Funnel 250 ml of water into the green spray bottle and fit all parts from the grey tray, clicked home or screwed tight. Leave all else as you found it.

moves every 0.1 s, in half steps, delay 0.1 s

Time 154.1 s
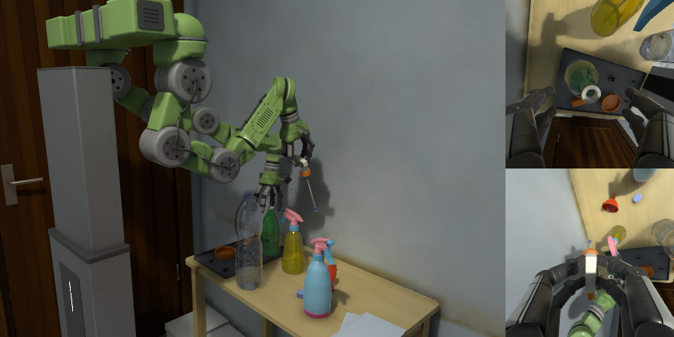C512 R542560572529591529417539461009t519490646i518515646m482513645r482488645e477552516 L514619620487598483445479420104t518560647i518440647m482440647r482560647e456530601

hold
Le499504502
Le501510503
Le497512501
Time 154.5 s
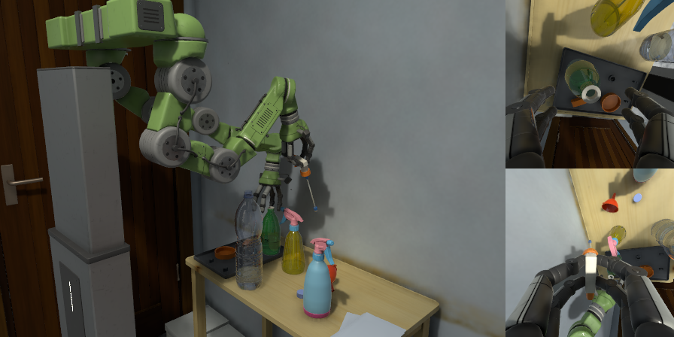C512 R542561572529591529417539461009t519490646i518515646m482513645r482488645e477552516 L514619620488598483445479420105t518560647i518440647m482440647r482560647e455530601

R496498503498498499500 L496494500e497510501
R491500520494488499500 L494480499e496508500
R484500541490476501500 L494464499498500499500e491506500
R478500564484462505500 L492464502493498492500
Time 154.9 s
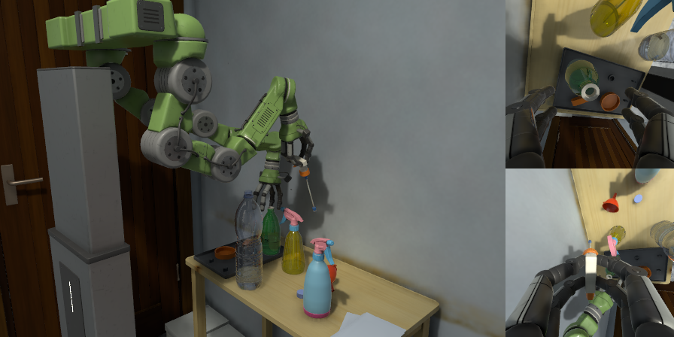C512 R541561575527592528419538455009t519490646i518515646m482513645r482488645e477552518 L514616620488598483444479420105t518560647i518440647m482440647r482560647e454532601

R475502578479454504500 L489476508486494483500
R469496588479450504500 L483508514478490474500
R466492591479450504500 L480536519470488463500
R461488590481450505500 L473554519469486457500
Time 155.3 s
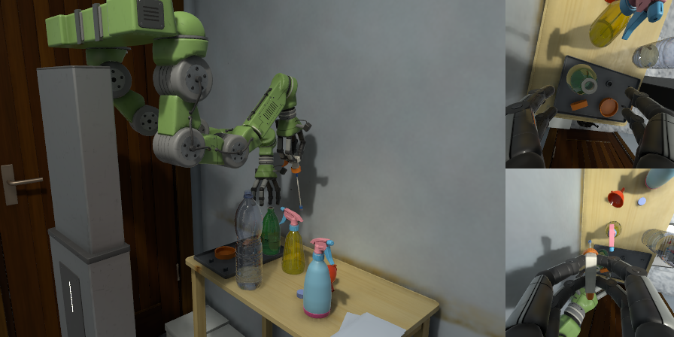C512 R535561591515597521438526426009t519490646i518515646m482513645r482488645e482544528 L513615621503596471445478419105t518560647i518440647m482440647r482560647e446538602

R458484589481450505500 L470556520472482452500
R449482579481448505500 L465560517477478451500
R443480569481448505500 L457560515484476450500
R440482558482452504500 L451558514491474451500
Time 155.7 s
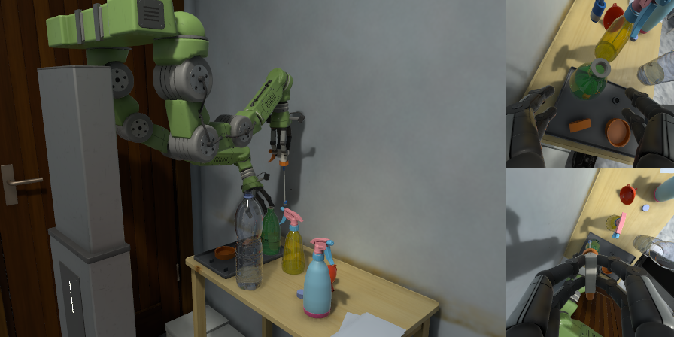C512 R526559609504599509470510405009t519490646i518515646m482513645r482488645e485532543 L508626625538582458449480416105t518560647i518440647m482440647r482560647e429553604

R443486549485458503500 L449558510495470451500
R461502529490474501500 L450556507498468451500
R483518511497490501500 L453556502499466452500
R496516500500498500500 L467552489499462456500
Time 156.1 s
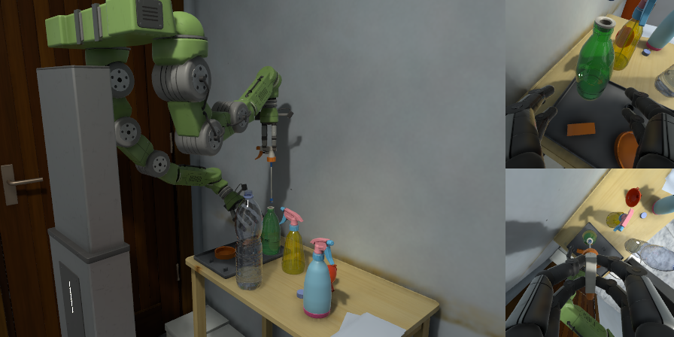C512 R516558618502600499494499400009t519490646i518515646m482513645r482488645e483523553 L499637628571561466463493408105t518560647i518440647m482440647r482561647e409567596

L484546471499458461500
L499540452502454464500
R500498496502500501500e495458488 L507536442501454469500
R500498496 L509528448500460475500
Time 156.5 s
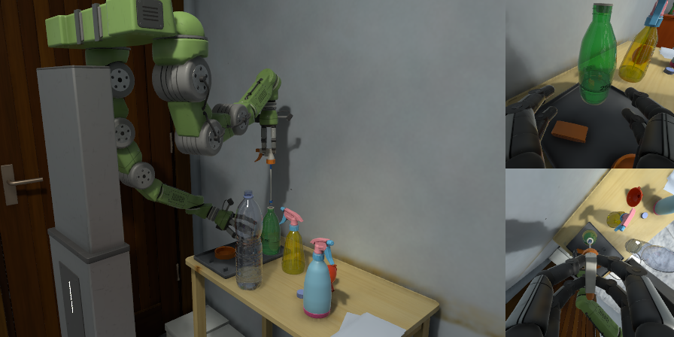C512 R516560618501600499494499400009t519490646i518515646m482513645r482488645e483524554 L497646622592539491491499400105t518560647i518440647m482439647r482561647e398575583

L507522458501468482500
L502514476500482491500
hold
hold
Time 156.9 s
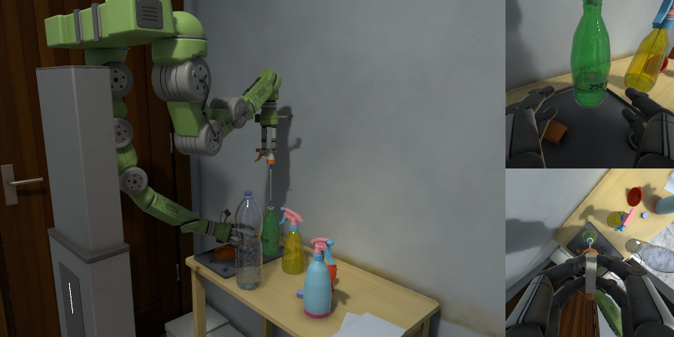C512 R516559618501600500495500400009t519490646i518515646m482513645r482488645e482519552 L499649616595529508509500400105t518560647i518440647m482439647r482561647e394578576

hold
hold
hold
L502498497
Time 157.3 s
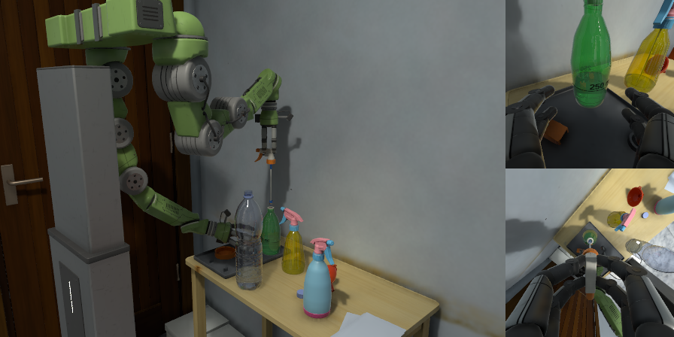C512 R516559618501600500495500400009t519490646i518515646m482513645r482488645e482519552 L499649616595529508509500400105t518560647i518440647m482439647r482561647e394578576

R498498495 L504500497
L504500497
hold
hold
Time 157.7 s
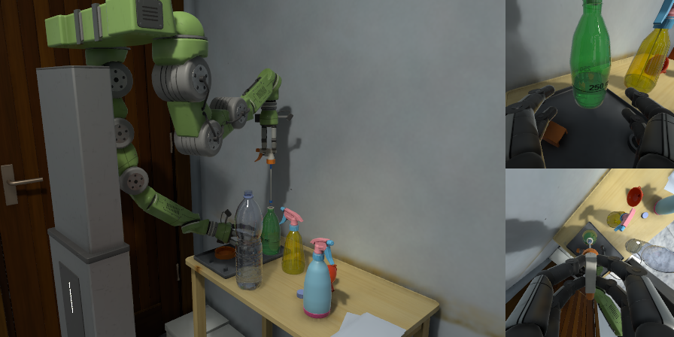C512 R516559618501600500495500400009t519490646i518515646m482513645r482488645e482519552 L500649616595529508509500400105t518560647i518440647m482439647r482561647e395578577

hold
L516498500e510504506
R499498497 L536498502502498501500
L544498504
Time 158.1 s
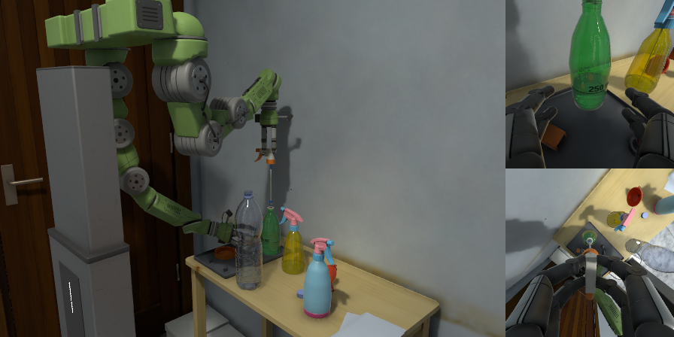C512 R516559617501600500495500400009t519490646i518515646m482513645r482488645e482519552 L502649616595529508509500400105t518560647i518440647m482439647r482561647e396578577

L542498503
L542500503
L540498502
L536498502
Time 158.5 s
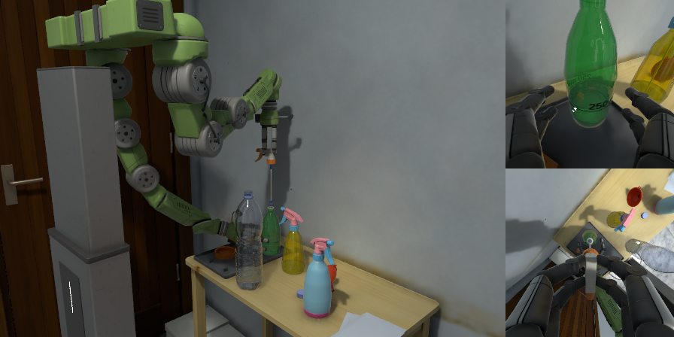C512 R516559618501600500495500400009t519490646i518515646m482513645r482488645e482519552 L511649617595529509510500400105t518560647i518440647m482439647r482561647e404577581

L530498500
L518498501
hold
hold
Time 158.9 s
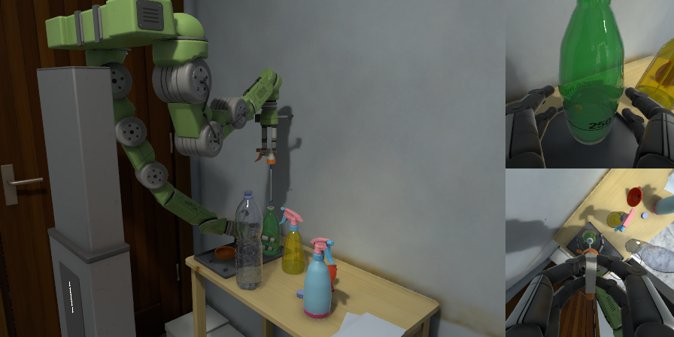C512 R516559618501600500495500400009t519490646i518515646m482513645r482488645e482519552 L517649617595529509510500400105t518560647i518440647m482439647r482561647e411575584

hold
hold
L499498497
Lt500494500i500504500m500504500r500496500
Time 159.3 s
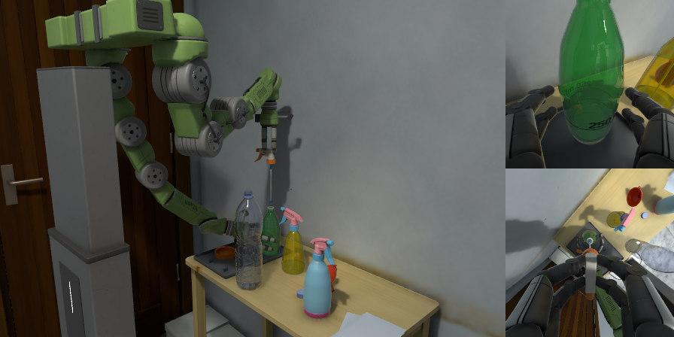C512 R516559617501600500495500400009t519490646i518515646m482513645r482488645e482519552 L516649617595529509510500400105t518560647i518440647m482439647r482561647e411575584

hold
Li500504500m500504500r500496500
Li500505500m500504500r500496500
Lm500505500r500496500
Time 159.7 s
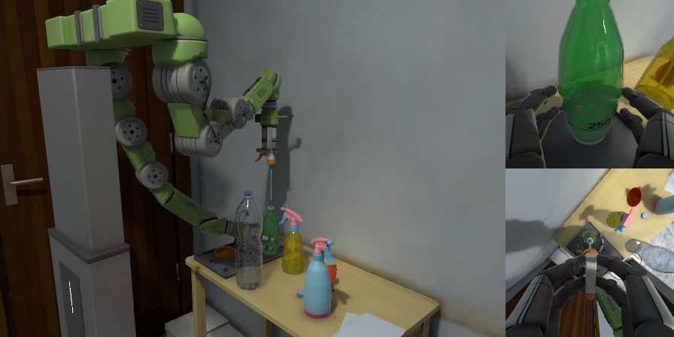C512 R516559618501600500495500400009t519490646i518515646m482513645r482488645e482519552 L517650617595529509510500400095t518555647i518444647m482443647r482557647e411575584

Lt500499500i500505500r500496500
Lt500498500i500505500m500505500r500495500
Lt500497500i500505500m500505500r500495500
Lt500497500i500505500m500505500r500495500
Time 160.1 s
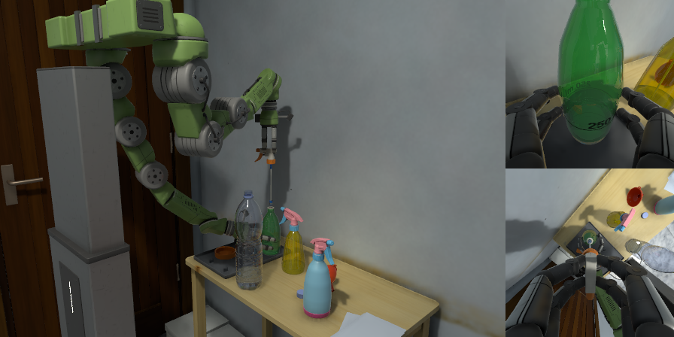C512 R516559618501600500495500400009t519490646i518515646m482513645r482488645e482519552 L517650617595529509510500400088t518553647i518450647m482449647r482551647e411575584

Lt500497500i500505500m500505500r500495500
Lt500497500i500505499m500505500r500495500
Lt500496500i500505498m500505498r500495499
Lt500496500i500499500m500505496r500499500
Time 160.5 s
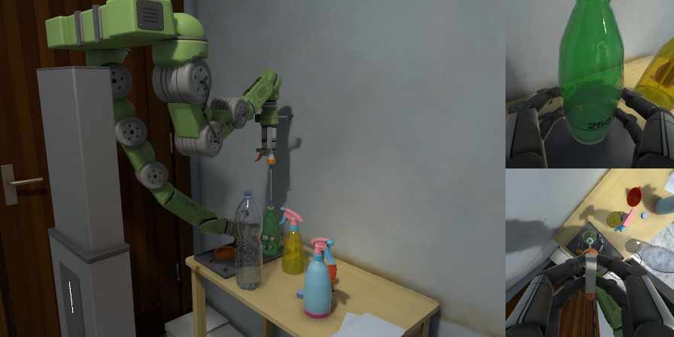C512 R516559618501600500495500400009t519490646i518515646m482513645r482488645e482519552 L517650617595529509510500400079t518549647i518454646m482454647r482547647e411575584

Lt500496500i500499501m500499500r500501500
Lt500496499
Lt500497500i500510499m500509499r500492500
Lt500488499i500524497m500524496r500478498
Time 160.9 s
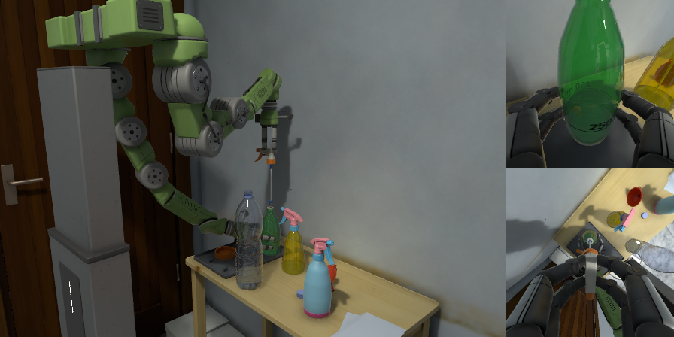C512 R516559617501600500495500400009t519490646i518515646m482513645r482488645e482519552 L517650617595529509510500400076t518545646i518453647m482454646r482548646e411575584

Lt500479497i500535492m500535491r500466494
Lt500475496i500534492m500534491r500462492
Lm500532492
Li500531493
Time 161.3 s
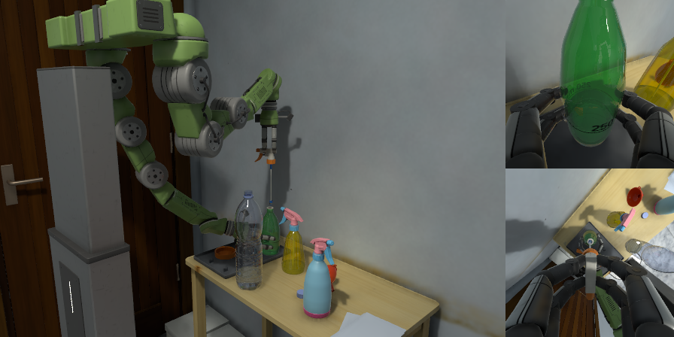C512 R516559618501600500495500400009t519490646i518515646m482513645r482488645e482519552 L517650617595529509510500400068t518544646i518460646m482460644r482545646e411575584

hold
Lm500532492
hold
hold
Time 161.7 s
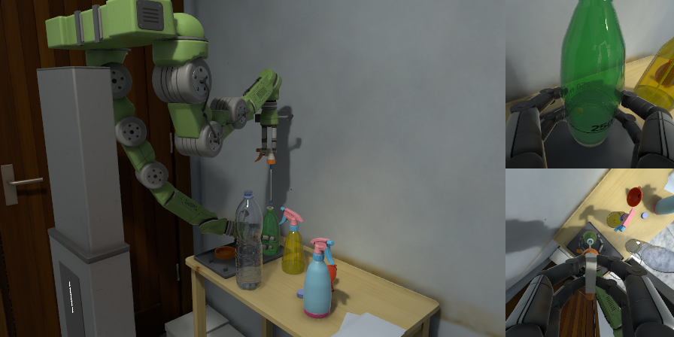C512 R516559617501600500495500400009t519490646i518515646m482513645r482488645e482519552 L517650617595529509510500400068t518543646i518460646m482459644r482544646e411575584

L497498501
hold
hold
hold
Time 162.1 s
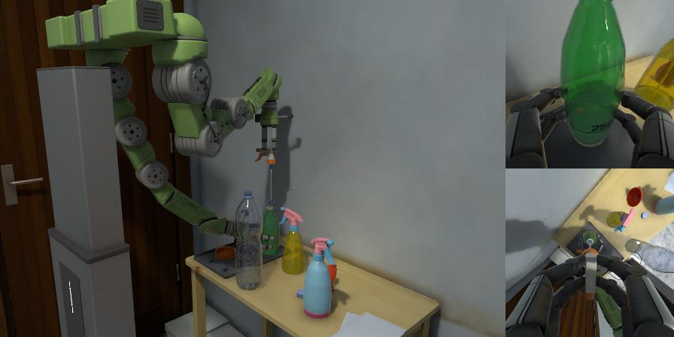C512 R516559617501600500495500400009t519490646i518515646m482513645r482488645e482519552 L516650617595529509510500400068t518543646i518460646m482459644r482544646e411575585

hold
hold
hold
hold
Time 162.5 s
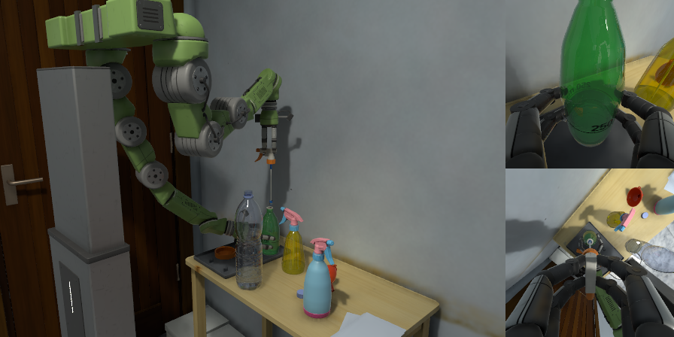C512 R516559618501600500495500400009t519490646i518515646m482513645r482488645e482519552 L516650617595529509510500400068t518543646i518460646m482459644r482544646e411575585

hold
hold
hold
R495506497
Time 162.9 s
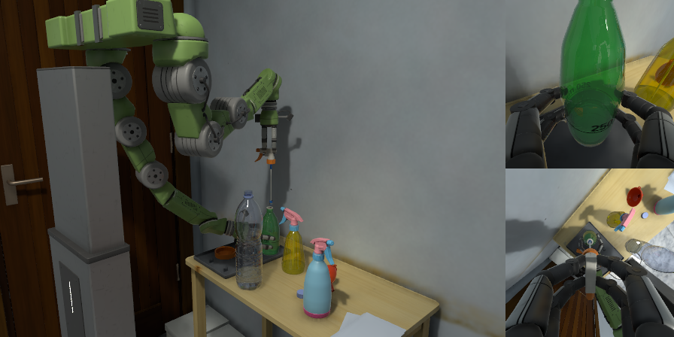C512 R516559618501600500495500400009t519490646i518515646m482513645r482488645e482519552 L516650617595529509510500400068t518543646i518460646m482459644r482544646e411575585

R490512497
R490516497
R495514497
R499512497
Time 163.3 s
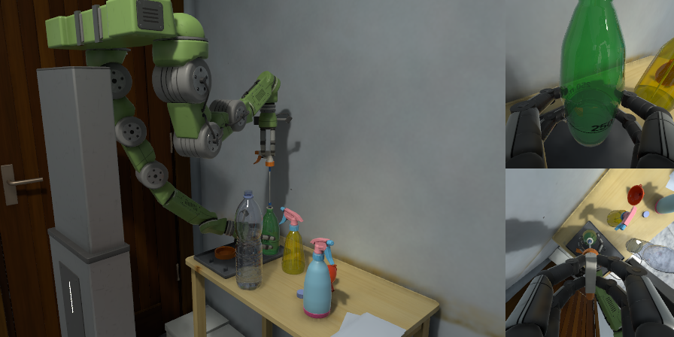C512 R515562617501600500495500400009t519490646i518515646m482513645r482488645e481521551 L516650617595529509510500400068t518543646i518460646m482459644r482544646e411575585

R499510497
R499506497
hold
hold
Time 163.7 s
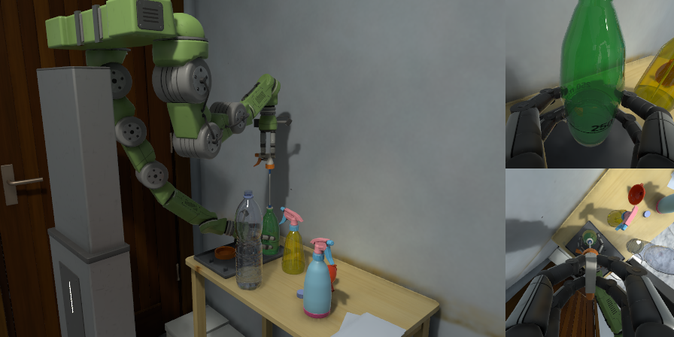C512 R515564617501600500495500400009t519490646i518515646m482513645r482488645e481523551 L516650617595529509510500400068t518543646i518460646m482459644r482544646e411575585

R497510496
R497524498
R498534499
R498540499
